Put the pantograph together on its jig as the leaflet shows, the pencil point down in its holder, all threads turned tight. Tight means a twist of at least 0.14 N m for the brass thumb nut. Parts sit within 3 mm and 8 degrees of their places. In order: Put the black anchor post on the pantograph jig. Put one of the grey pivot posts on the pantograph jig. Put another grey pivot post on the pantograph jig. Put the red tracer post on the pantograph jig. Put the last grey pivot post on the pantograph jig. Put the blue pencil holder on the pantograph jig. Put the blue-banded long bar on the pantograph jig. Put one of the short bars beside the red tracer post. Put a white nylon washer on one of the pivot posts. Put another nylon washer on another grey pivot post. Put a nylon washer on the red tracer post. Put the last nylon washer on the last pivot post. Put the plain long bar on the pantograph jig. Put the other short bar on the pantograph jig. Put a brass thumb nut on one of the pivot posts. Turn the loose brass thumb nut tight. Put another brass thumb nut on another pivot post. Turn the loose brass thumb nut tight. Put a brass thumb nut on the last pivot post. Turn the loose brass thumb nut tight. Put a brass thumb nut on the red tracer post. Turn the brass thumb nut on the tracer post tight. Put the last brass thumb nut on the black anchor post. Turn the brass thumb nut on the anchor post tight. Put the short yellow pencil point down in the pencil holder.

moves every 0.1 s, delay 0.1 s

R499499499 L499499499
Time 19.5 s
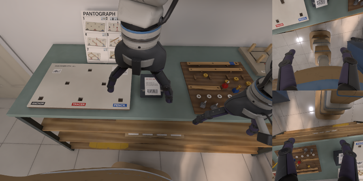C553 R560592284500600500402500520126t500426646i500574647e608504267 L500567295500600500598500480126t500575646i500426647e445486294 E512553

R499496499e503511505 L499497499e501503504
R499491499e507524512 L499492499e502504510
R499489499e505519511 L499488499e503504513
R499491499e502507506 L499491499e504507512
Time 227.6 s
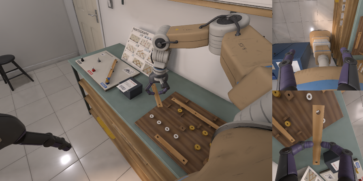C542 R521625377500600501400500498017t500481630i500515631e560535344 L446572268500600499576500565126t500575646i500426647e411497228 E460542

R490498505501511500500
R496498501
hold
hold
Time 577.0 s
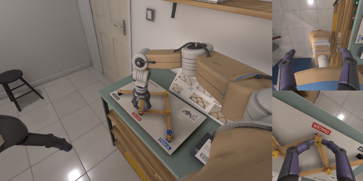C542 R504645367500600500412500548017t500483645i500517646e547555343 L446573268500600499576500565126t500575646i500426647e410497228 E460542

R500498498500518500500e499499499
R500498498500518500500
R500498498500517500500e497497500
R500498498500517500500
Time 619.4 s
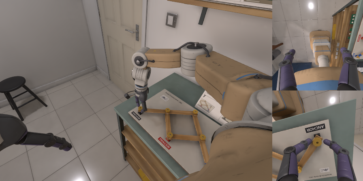C542 R504644368500600500440500580033t500475646i500525647e546553344 L446573268500600499576500565126t500575646i500426647e410497228 E460542

R500498498500439500500
R500498498500440500500
R500498498500440500500
R500497498501439500500e495489501
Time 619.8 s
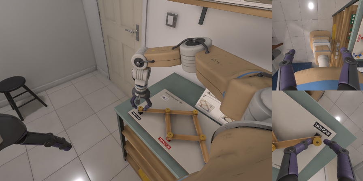C542 R504644368500600500400500505033t500475646i500525647e546550344 L446572268500600499576500565126t500575646i500426647e411497228 E460542

R500498498501440500500
R500498498500440500500
R500498498500439500500
R500498499500439500500
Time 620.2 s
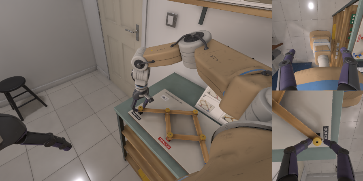C542 R504643368500600500432500427033t500475646i500525647e544546344 L446572268500600499576500565126t500575646i500426647e411497228 E460542

R501498499500439500500e491489500
R500498498501440500500
R500497498501440500500e495495500
R501498498500440500500e498501499
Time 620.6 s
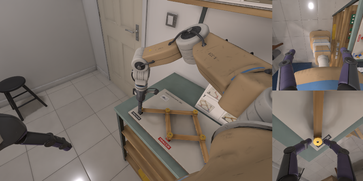C542 R504644368500600500513500401033t500475646i500525647e543542344 L446573268500600499576500565126t500575646i500426647e411497228 E460542

R501498499500441500500
R500498499500441500500e497502499
R500498498501440500500
R501499498501440500500e499502500
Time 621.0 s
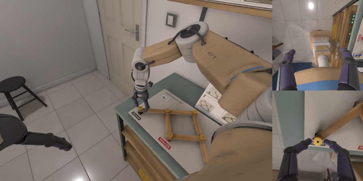C542 R504643368500600500584500446033t500475646i500525647e542541344 L446573268500600499576500565126t500575646i500426647e411497228 E460542

R500498498500440500500e497502500
R500498498500439500500e498503500
R500498499500453500500t500505500i500495500
R500498499500476500500
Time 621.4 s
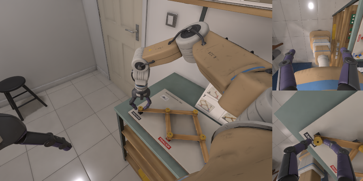C542 R504643368500600500596500528032t500475646i500525647e542541344 L446572268500600499576500565126t500575646i500426647e411497228 E460542

Rt500505500i500495500
Rt500501500i500498500
Rt500504499i500493498
Rt500506498i500489496
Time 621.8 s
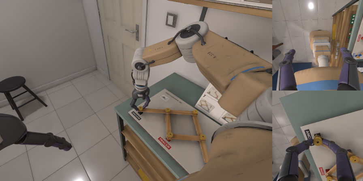C542 R504643368500600500592500539024t500480646i500521647e542541344 L446572268500600499576500565126t500575646i500426647e411497228 E460542

R500498498500513500500i500490497
R500498498500536500500t500507498i500491497
R501498498500554500500
R501498498500559500500
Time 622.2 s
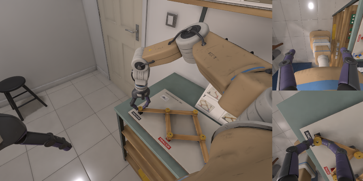C542 R504643368500600500600500507020t500481646i500518646e544543344 L446572268500600499576500565126t500575646i500426647e411497228 E460542

R500499498500561500500
R500499498500560499500
R500498498500561499500
R500498498500560500500
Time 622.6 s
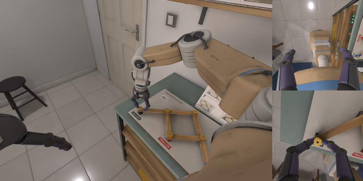C542 R504643368500600500569500428019t500482646i500518646e545548344 L446572268500600499576500565126t500575646i500426647e410497228 E460542

R501499498500559500500
R500498498500561500500
R500498498500561500500
R500498498500561500500
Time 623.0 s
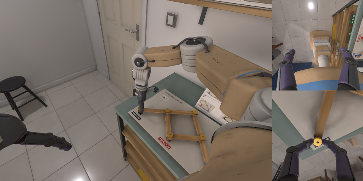C542 R504643368500600500490500400019t500482646i500518646e546552344 L446572268500600499576500565126t500575646i500426647e410497228 E460542

R500499498500560500500e497506499
R500499498500560500500e496500500
R499498498500560500500
R499498498500560500500e495501500
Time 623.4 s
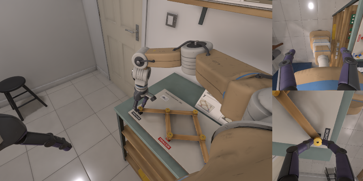C542 R504643368500600500417500444019t500482646i500518646e546553344 L446573268500600499576500565126t500575646i500426647e410497228 E460542

R500499498500559500500
R500498498500559500500e496500500
R500499498500561500500e498498499
R499498499500559500500
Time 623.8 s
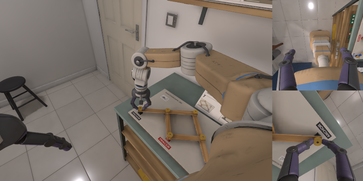C542 R504643368500600500403500526019t500482646i500518646e546553344 L446572268500600499576500565126t500575646i500426647e410497228 E460542

R500498499500561500500e497502499
R500499498500561501500
R500498498501560500500e499503499
R501498498500560500500
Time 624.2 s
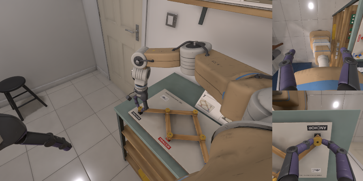C542 R504644368500600500458500591019t500482646i500518646e546554343 L446573268500600499576500565126t500575646i500426647e411497228 E460542

R500499499500548500500
R500499498500524500500
R500498498501506500500
hold
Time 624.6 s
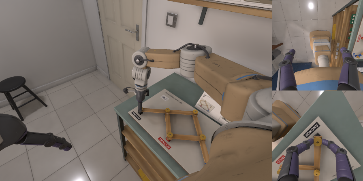C542 R504644368500600500510500599019t500482646i500518646e546556343 L446573268500600499576500565126t500575646i500426647e410497228 E460542

R500498498500500500500
hold
Rt500503499i500496499
Rt500499500i500499500
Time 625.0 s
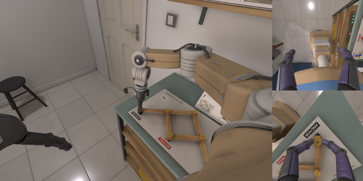C542 R504644368500600500510500599020t500482646i500518646e546556343 L446573268500600499576500565126t500575646i500426647e410497228 E460542

Rt500498500i500502500
Rt500496500i500504500
Rt500496500i500504500
hold
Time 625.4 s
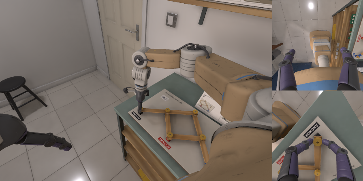C542 R504644368500600500510500599027t500478646i500522646e546556343 L446573268500600499576500565126t500575646i500426647e410497228 E460542

Rt500498500i500502500
Ri500502500
R501499498500487500500t500499500
R501498498500464500500
R500498499500447500500
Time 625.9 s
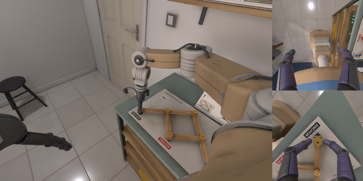C542 R504644368500600500497500600032t500475646i500524646e547555343 L446573268500600499576500565126t500575646i500426647e411497228 E460542

R500498499500443500500e495491501
R500498498500441500500
R500498498500441500500
R500498498500441500500
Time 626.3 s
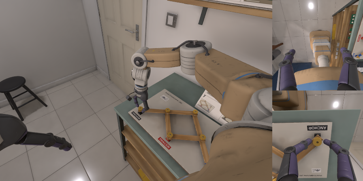C542 R504644368500600500424500565032t500475646i500524646e546552344 L446573268500600499576500565126t500575646i500426647e411497228 E460542

R499498498500440501500
R500498498500440501500e497491501
R500498498500441500500
R500498498501441500500
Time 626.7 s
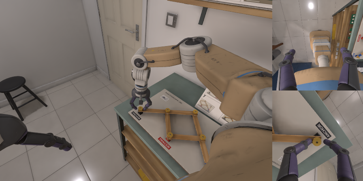C542 R504644368500600500401500485032t500475646i500524646e545548344 L446572268500600499576500565126t500575646i500426647e411497228 E460542

R500498498501441500500
R501498499500441500500e493491500
R500498498500442500500
R500498498501441500500
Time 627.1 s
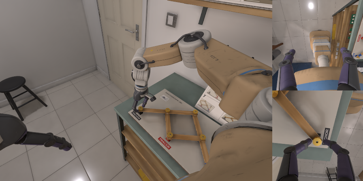C542 R504644368500600500446499416032t500475646i500524646e544545344 L446573268500600499576500565126t500575646i500426647e410497228 E460542

R500498498501440500500
R500498498500440500500
R501498498500441500500e495498501
R501498499501442500500
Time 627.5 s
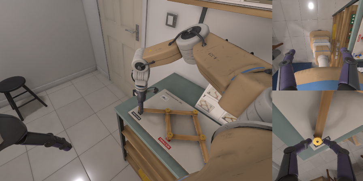C542 R504644368500600499529500404032t500475646i500524646e543542344 L446573268500600499576500565126t500575646i500426647e411497228 E460542

R501498499501440500500e498501500
R500498498500441500500e497503500
R500498498500442500500e498504500
R500498499500454500500t500505500i500495500
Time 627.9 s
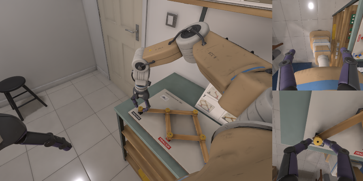C542 R504644368500600499591500459032t500475646i500524646e543542344 L446572268500600499576500565126t500575646i500426647e411497228 E460542

R500498499501475500500
Rt500505500i500495500e499503500
Rt500501500i500498500
R501499498t500503499i500495498
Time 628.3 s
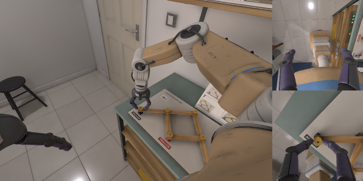C542 R504643368500600500599500490023t500480646i500520647e543542344 L446572268500600499576500565126t500575646i500426647e411497228 E460542

Rt500506498i500490497
R500498498500513500500i500491497
R500498498500534500500t500506498
R500498499500551500500
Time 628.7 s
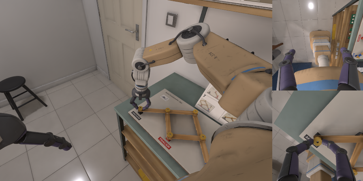C542 R504643368500600500597500477020t500481645i500518646e544543344 L446572268500600499576500565126t500575646i500426647e411497228 E460542

R500498498500557500500
R500498498500557500500
R500498498500557500500
R500499498500556500500
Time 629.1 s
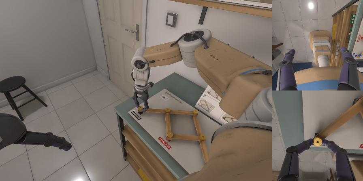C542 R504643368500600500550500414019t500482645i500518646e545547344 L446572268500600499576500565126t500575646i500426647e411497228 E460542

R500499498500557500500
R500498498500556500500
R500498498500558500500
R500498498500556500500
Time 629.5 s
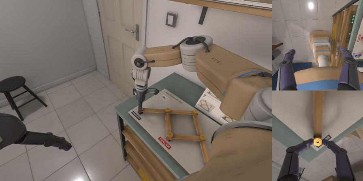C542 R504643368500600500471500404019t500482645i500518646e546551344 L446572268500600499576500565126t500575646i500426647e411497228 E460542

R500498498500557500500e497505499
R500498498500558500500
R499498498500558500500e496502499
R500499498500557500500
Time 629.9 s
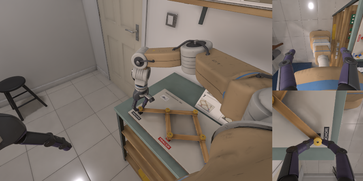C542 R504644368500600500410500456019t500482645i500518646e546553344 L446572268500600499576500565126t500575646i500426647e410497228 E460542

R500498498500557501500e497499501
R500498498500544501500
R500498499500522500500
hold
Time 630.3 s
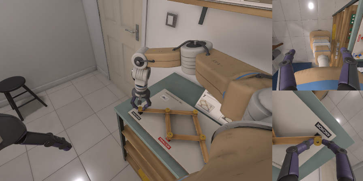C542 R504644368500600500403500524019t500482645i500518646e546553344 L446572268500600499576500565126t500575646i500426647e410497228 E460542

hold
hold
hold
R499498498
hold
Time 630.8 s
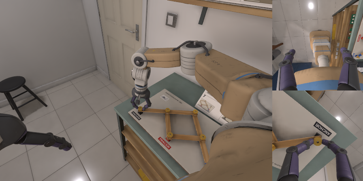C542 R504644368500600500403500526019t500482645i500518646e546553344 L446572268500600499576500565126t500575646i500426647e410497228 E460542

hold
hold
R500498499500507501500t500511496i500483494
R500498499500514501500t500519492i500472487
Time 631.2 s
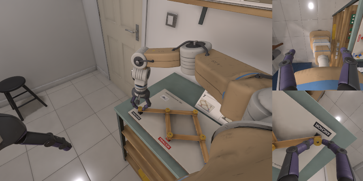C542 R504644368500600500404500527019t500482645i500518646e546553344 L446572268500600499576500565126t500575646i500426647e410497228 E460542

R500498498500517500500t500523489i500467483
R500498498500517500500t500524489e497497500
R500498498500517500500
R500498498501518500500
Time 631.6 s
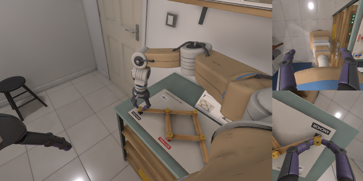C542 R504644368500600500413500549017t500483645i500517646e546553344 L446572268500600499576500565126t500575646i500426647e410497228 E460542

R500498498501518500500
R500498498500517500500
R500498499500517500500
R500498499500518500500e496499500
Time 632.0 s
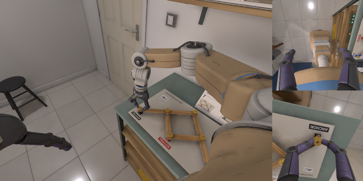C542 R504644368500600500428500569017t500483645i500517646e546554343 L446572268500600499576500565126t500575646i500426647e410497228 E460542

R500498498500517500500
R500498498500518500500e497497500
R500498498500518500500
R500498498500516500500
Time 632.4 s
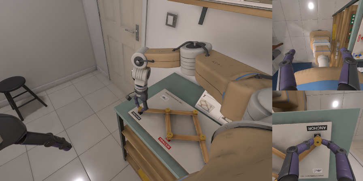C542 R504644368500600500448500585017t500483645i500517646e546553344 L446572268500600499576500565126t500575646i500426647e410497228 E460542

R500498498501511500500
hold
hold
hold
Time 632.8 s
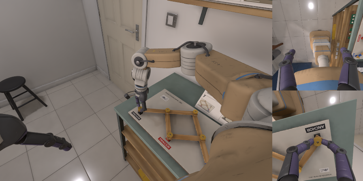C542 R504644368500600500458500591017t500483645i500517646e546554344 L446573268500600499576500565126t500575646i500426647e410497228 E460542

R500498499500505500500
R500498499500509500500
R500498499500508500500
hold
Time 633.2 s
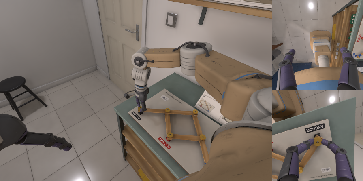C542 R504644368500600500465500594017t500483645i500517646e546554344 L446573268500600499576500565126t500575646i500426647e410497228 E460542

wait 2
Rt500518492i500474488
Rt500506498i500491497
Rt500499500i500501500
R500498498t500497500i500503500
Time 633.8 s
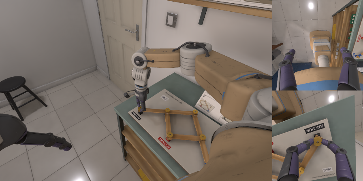C542 R504644368500600500466500594019t500481645i500518646e546554343 L446573268500600499576500565126t500575646i500426647e410497228 E460542

Rt500496500i500505500
Rt500493500i500507500
Rt500494500
hold
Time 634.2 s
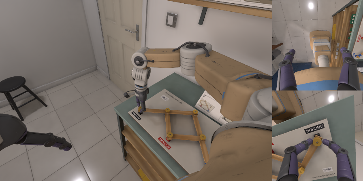C542 R504644368500600500467500594032t500475646i500524646e546554343 L446573268500600499576500565126t500575646i500426647e411497228 E460542

R500496498
R500486498e498489502
R500474498e500480503
R500467498e502474502
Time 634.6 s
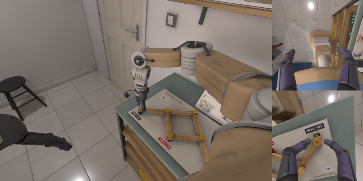C542 R504640368500600500467500594037t500473646i500526646e547550344 L446572268500600499576500565126t500575646i500426647e411497228 E460542

R501468498e500474502
R501479498e498484501
R500491498e496495500
Re496498499
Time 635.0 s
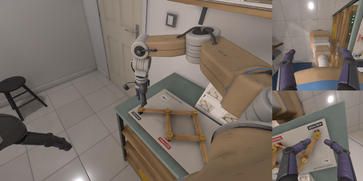C542 R504630368500600500467500594037t500473646i500526646e548543345 L446572268500600499576500565126t500575646i500426647e411497228 E460542

hold
hold
Rt500500501
Rt500493503i500507503
Rt500482504i500522504
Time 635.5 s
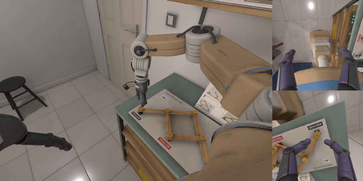C542 R504630368500600500467500594037t500472646i500526646e548542345 L446573268500600499576500565126t500575646i500426647e410497228 E460542

Rt500463502i500537502
Rt500464499i500539498
Rt500472496i500527496
Rt500487496
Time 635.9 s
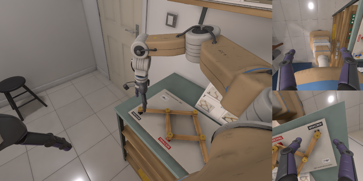C542 R504630368500600500467500594115t500433649i500566649e548542345 L446573268500600499576500565126t500575646i500426647e410497228 E460542

hold
hold
R503489496
R509482491500499500500t500506500i500495500e511487501
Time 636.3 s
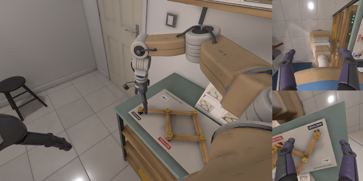C542 R504630368500600500467500594126t500425646i500573647e549542345 L446573268500600499576500565126t500575646i500426647e410497228 E460542

R522484480500497500500t500513501i500489500e526481499
R535492469500496500500t500512500i500489500e540483497
R544497461500495500500t500510499i500490499e548491493
R547499458499494500500t500506499i500490499e551498490
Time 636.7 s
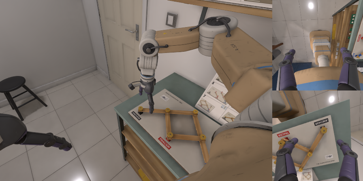C542 R515626359500600501462499593107t500438646i500562647e565535343 L446573268500600499576500565126t500575646i500426647e411497228 E460542

R546500458499494500500t500505500i500489500
R545498460499495500500t500505500i500488500
R545499460499495499500t500506500i500488497
R541499463499495499500t500508500i500488493
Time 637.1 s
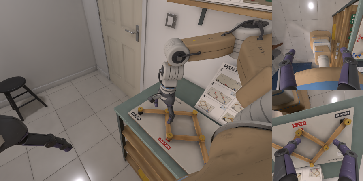C542 R534626343499600501455499589086t500445646i500548647e585538336 L446573268500600499576500565126t500575646i500426647e410498228 E460542

R532499471499496499500t500508500i500487486
R522499480499497499500t500508498i500488487
R511498489t500508495i500489491
Rt500508492i500490497
